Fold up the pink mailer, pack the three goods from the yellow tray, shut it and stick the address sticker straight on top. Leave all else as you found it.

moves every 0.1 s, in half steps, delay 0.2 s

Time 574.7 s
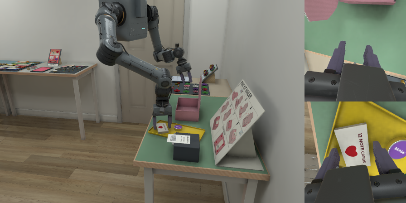C522 R512649522500600500599500515071e452542499 L560617625530593482411535528040e513584709

R500500500500500500496
hold
R500500500500500500496
hold
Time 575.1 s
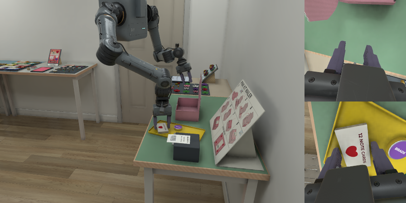C522 R512649523500600500599500515063e452542499 L560617625530593482411535528040e513584709

R500500500500500500496
hold
R500500500500500500496
hold
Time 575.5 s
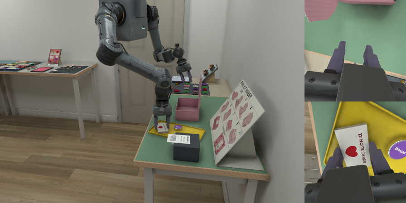C522 R512650523500600500599500515055e452542499 L560617625530593482411535528040e513584709

hold
R500492500
R505456504
R507424507500504500500
R509436509501518502500
R509466513501532502500
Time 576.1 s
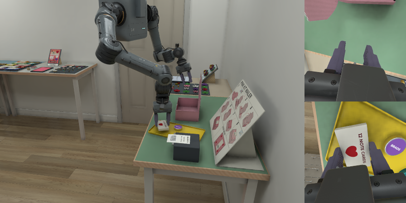C522 R512643523500600499599500514055e452541498 L560617625530593482411535528040e513584709

R511484516500536500500
R513488515500536500500
R514488517500538500500e517500503
R515488519500538500500
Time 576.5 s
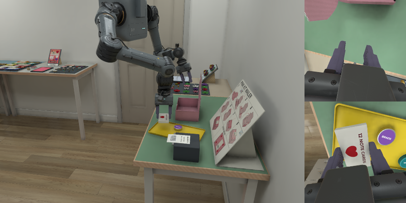C522 R515635526500600500600500491055e453539497 L560617625530593482411535528040e513584709

R515490519500536500500
R515492519500536500500e519498503
R515490519500538500500e524492503
R515490519500538500500e521492502
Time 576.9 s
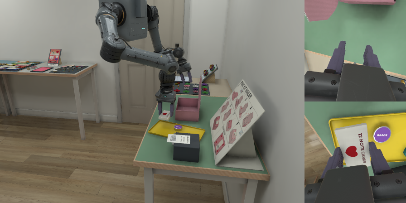C522 R518633530500600500593500463055e456539498 L560617625530593482411535528040e513584709

R514492520500536500500e524490503
R515492521500536500500e527488503
R522492531500538500500e537488508
R530492543503538500500e551484513 Le509498499
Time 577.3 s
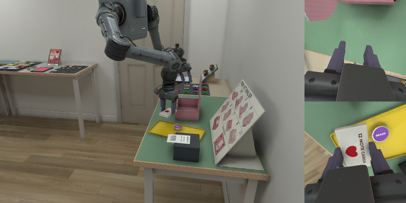C522 R521631534500600500579500438055e461538499 L560617625530593482411535528040e513584709

R537494557501536502500e564488521
R541496566500536500500e571494531
R542500571500538500500e570498537
R542502571500538500500e569498542
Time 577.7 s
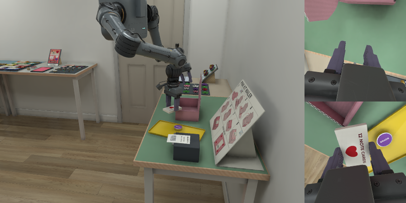C522 R528630545500600500558500419055e472535502 L560617625530593482411535528040e514584708

R544502569500538500500e569496547
R545500571500538500500e567494551
R543500572500538500500e562496554
R543500572500536500500e557500558
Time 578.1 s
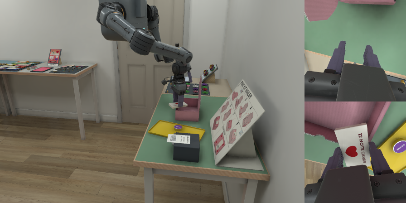C522 R537630558500600500535500406055e488534511 L560617625530593482411535528040e514584709

R542500571500536500500e554496560
R542500571500538500500e552496564
R545500571499538498500e544506567
R540502567502534499500e535512564
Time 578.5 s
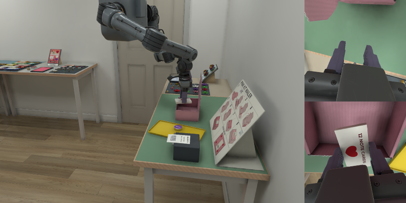C522 R547630576499600500504500400055e501533524 L560617625530593482411535528040e514584709

R524500542502520499500e519506538
R508500511e506502513
R499500498500502500500e497506500
R499500498e499502498
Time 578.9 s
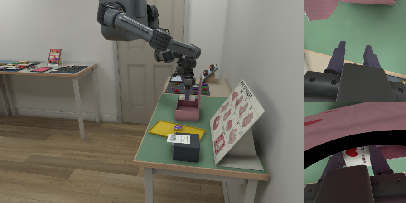C522 R554630588500600500484500401055e509535537 L560617625531593482411535528040e514584708

hold
hold
R503534498500500500490
R506568498
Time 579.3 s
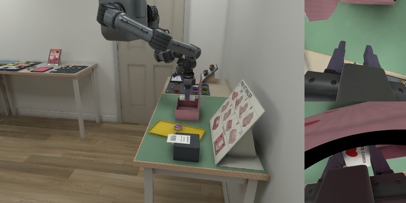C522 R554630588500600500483500401055e509535537 L560617625530593482411535528040e514584709

R504576499
R506564501499498498500
R503548498
R503530500499500498510
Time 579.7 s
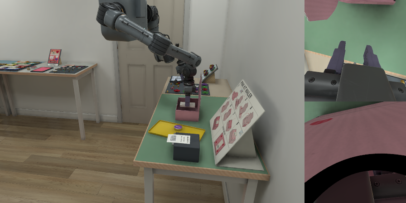C522 R555644587500600500483500401054e508541541 L560617625530593482411535528040e514584709

R499514498
R500504500500500500500
hold
hold
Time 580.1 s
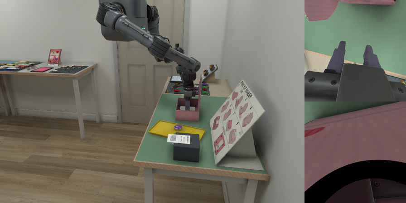C522 R555649587500600500483500401054e508544544 L560617625530593482411535528040e514584709

hold
hold
hold
R500494500
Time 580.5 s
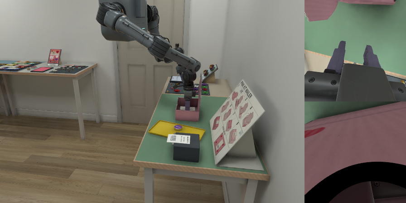C522 R556649587500600500483500401064e508544544 L560617625530593482411535528040e514584709

R496462498
R493430497e503462466
R492416496e504454463
R490420492501498502508
R485452469501484502500
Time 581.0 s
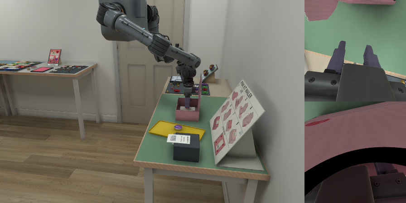C522 R555641587501600500483500401064e508540540 L560617625530593482411535528040e514584708

R483484444498470501500
R479498432498464501500
R482500432500462500500
R482500432500464500500
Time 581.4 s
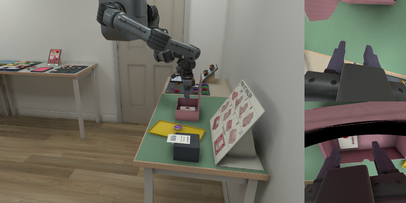C522 R552630580500600500495500400072e506534531 L560617625530593482411535528040e514584708

R481500431500464500500e472476453
R482498432500462500500
R482498432501464502500
R482498432501464502500
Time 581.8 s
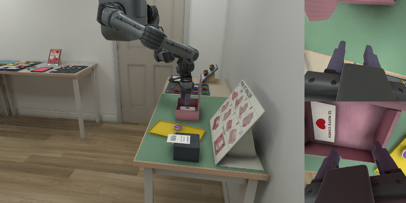C522 R548630565500600500524499403072e499529520 L560617625530593482411535528040e514584708

R481498431500464500500
R483500431499464498500
R482502432500462500500
R483506441500462500500e477480477
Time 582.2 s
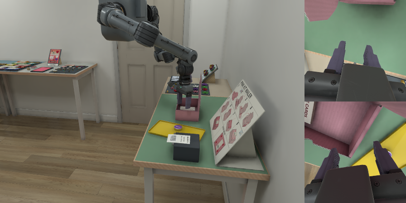C522 R543629550500600500550500413072e492525511 L560617625530593482411535528040e514584709

R483510448498464501500
R487512458500464500500
R488514465500464500500
R487514468500464500500
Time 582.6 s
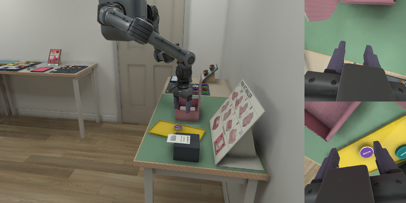C522 R540631536500600500572500431072e486521506 L560617625530593482411535528040e514584708

R489516471500462500500
R489518471500462500500
R489518471500464500500
R489518471500464500500
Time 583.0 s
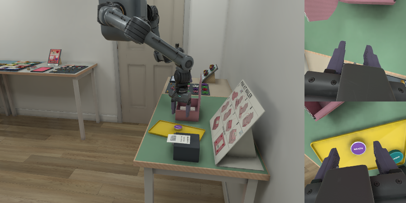C522 R537634530500600500587500451072e483521504 L560617625530593482411535528040e514584708

R490516472500466500500
R496510483499480498500
hold
R498500501500498500500
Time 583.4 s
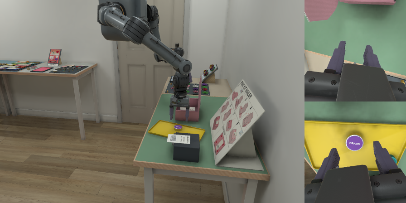C522 R535638523500600500598500481072e482521503 L560617625530593482411535528040e514584708

hold
hold
R500524500e507508507
R498548501500502500500e512524514
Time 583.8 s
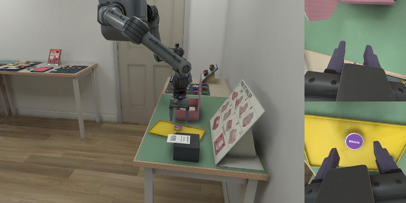C522 R534638522500600500599500484072e482520502 L560617625530593482411535528040e514584708

R497556502e511536516
R497550500e511534516
R499530498
R500510500
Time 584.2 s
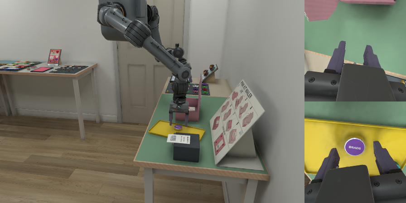C522 R534647522500600500599500483072e484525505 L560617625530593482411535528040e514584709

hold
R498500501500500500496
hold
hold
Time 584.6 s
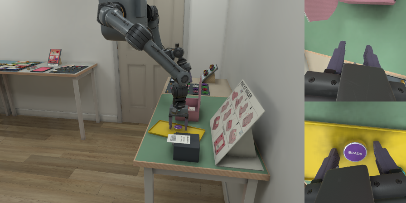C522 R534651522500600500599500483072e484528506 L560617625530593482411535528040e514584708

R502498499500500500496
hold
R500500500500500500496
hold
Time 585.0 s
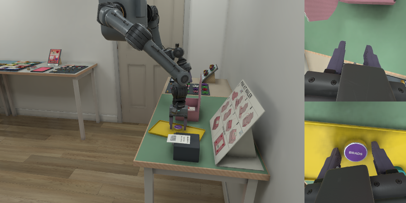C522 R534651522500600500599500483064e484528506 L560617625530593482411535528040e514584708

R500500500500500500496
R500500500
R500500500500500500496
hold
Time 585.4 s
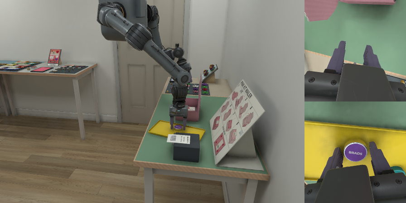C522 R534651522500600500599500483056e484528506 L560617625530593482411535528040e514584708

R500500500500500500496
hold
R500500500500500500496
hold
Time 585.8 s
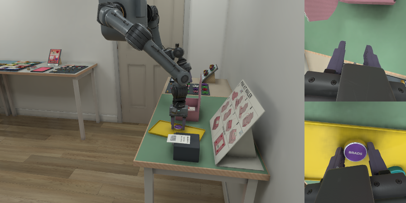C522 R534651522500600500599500483049e484528506 L560617625530593482411535528040e514584708

R500500500500500500496
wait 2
R501492502
R502456503
R504420509
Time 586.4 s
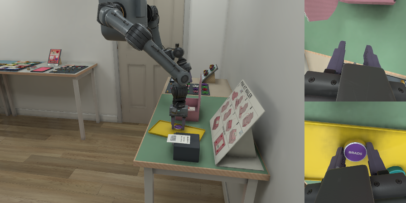C522 R534651522500600500599500483045e484528506 L560617625530593482411535528040e514584708

R515416531
R524432562e522464507
R531454583e540478523
R531472590e547494533
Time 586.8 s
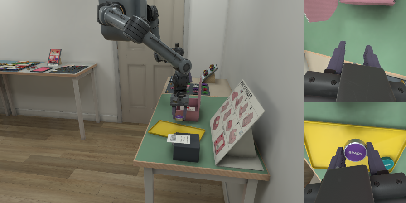C522 R536635527500600500599500483045e483520503 L560617624530593481411535528040e514584708

R530486596e555506544
R532496597
R532502597
R530504599
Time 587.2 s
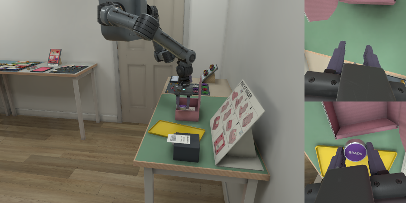C522 R543630548500600500599500483045e493518510 L560617625531593482411535528040e514584709

R529504597
R529502590e548510564
R519500555
hold
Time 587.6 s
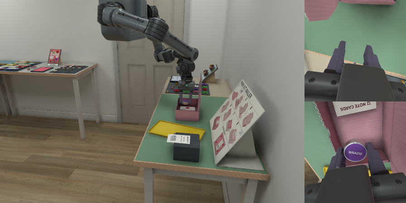C522 R549630569500600500599500483045e504522523 L560617625531593482411535528040e514584709

R498500497
hold
R501506502500500500490
R504536499
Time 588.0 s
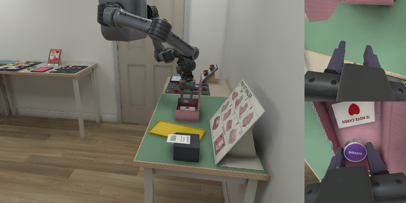C522 R551630574500600500599500483045e508522528 L560617625530593482411535528040e514584709

R504568499
R503578500
R504570499
R503552498
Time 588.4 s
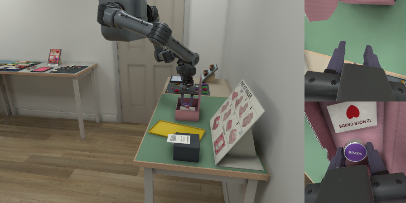C522 R552638574500600500599500483045e508527531 L560617625530593482411535528040e514584709

R502534499500500500510
R500516500
hold
hold
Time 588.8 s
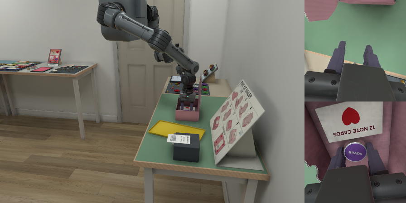C522 R552651574499600500599501483045e508535536 L560617625530593482411535528040e515584709

hold
hold
R500492500
R496460498
R493426497e498450465
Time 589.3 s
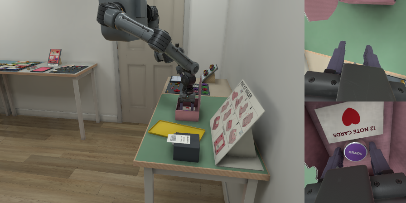C522 R552651574500600500599500483055e508536536 L560617625530593482411535528040e514584709

R492410496e498438462
R489414491500500500517
R485448454
R480482416
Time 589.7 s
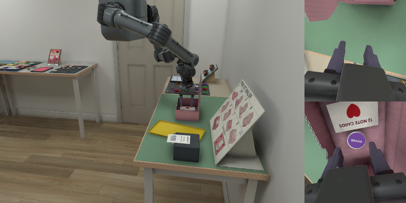C522 R551637573500600500599500483055e508526530 L560617625530593482411535528040e514584708

R478498398
R480500399e455478446
R479500400
R480498399
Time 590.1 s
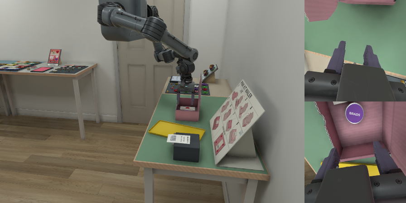C522 R547630558500600500599500483072e500521517 L560617625530593481411535528040e514584709

R485502398
R495506399
R506514401
R516518401
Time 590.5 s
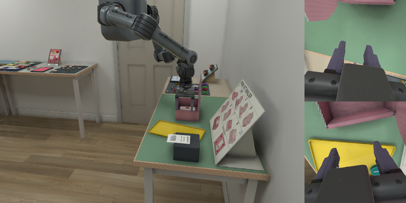C522 R543630535500600500599500483072e490517507 L560617625530593482411535528040e514584708

R522522402
R526526404e516514516
R527528406
R528522412
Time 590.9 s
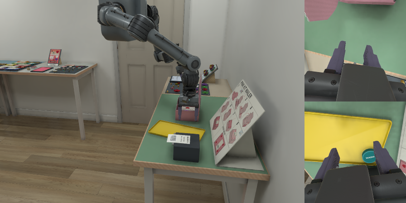C522 R545633516500600500599500483072e488519506 L560617625530593482411535528040e514584709

R517514447
R505504482
hold
hold
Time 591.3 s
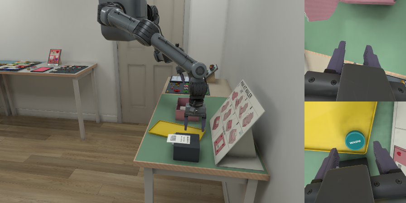C522 R551639496500600500599500483072e493524512 L560617625530593482411535528040e514584708

R500520500
R498542501
R498550504
R500544503
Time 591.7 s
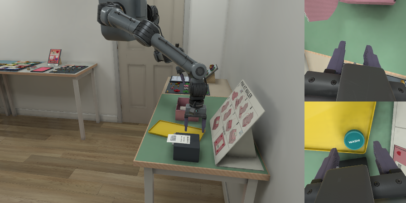C522 R551640495500600500599500483072e493525512 L560617625530593482411535528040e514584708

R498526501
hold
hold
R502498499499498498496
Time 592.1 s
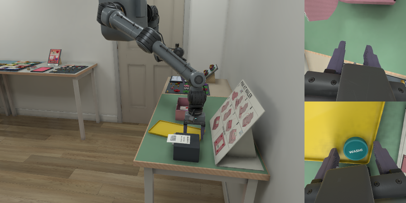C522 R550649496500600500599500483072e495533517 L560617625530593482411535528040e514584708

R500500500
R499500498500500500500
hold
hold
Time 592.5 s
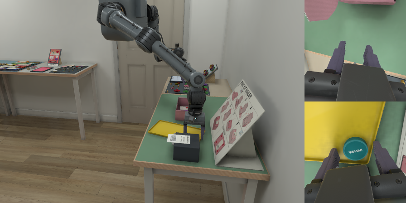C522 R550649496501600499599499484072e495532516 L560617625530593482411535528040e514584708

R498500501500500500496
hold
R500500500500500500496
hold
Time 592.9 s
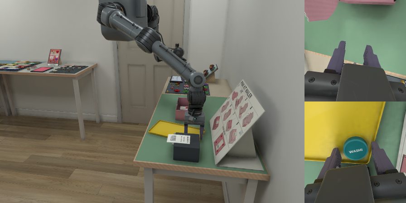C522 R550649496500600500599500484064e495532516 L560617625530593482411535528040e514584708

R500500500500500500496
R500500500
R500500500500500500496
hold
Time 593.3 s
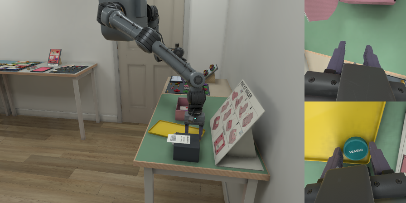C522 R550649496500600500599500484056e495532516 L560617625530593482411535528040e514584708

R500500500500500500496
hold
R500500500500500500496
hold
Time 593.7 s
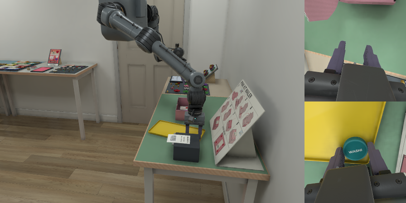C522 R550649496500600500599500484049e495532516 L560617625530593482411535528040e514584708

hold
R500494500
R499458506
R496424515
R490430541
R480456575
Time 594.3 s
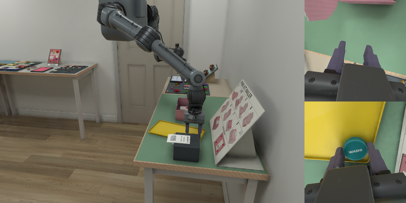C522 R550646497500600500599499484049e493529514 L560617625530593482411535528040e514584708

R475472593
R476476595
R479480595
R484484596
